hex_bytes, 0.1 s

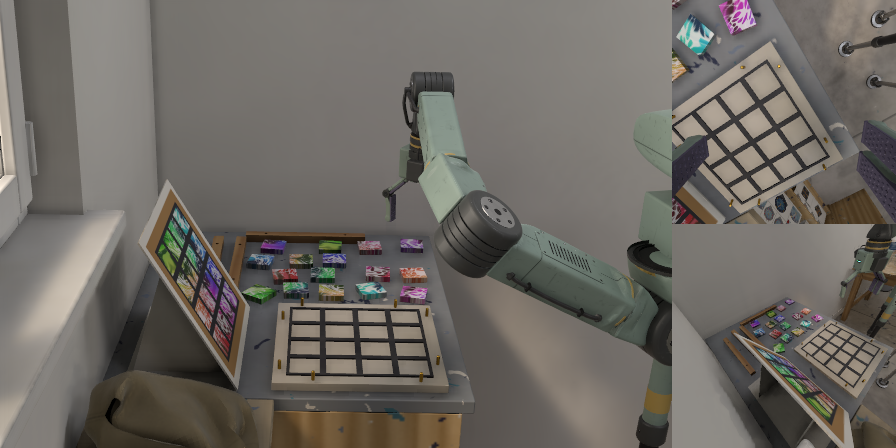R 172 627 1558, 1 100 0, 85 -1 -53, 120. Base. Camera 847, 1 37 93, 100 -3 0

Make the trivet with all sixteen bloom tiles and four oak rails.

7057208647FF7FA687000800800800
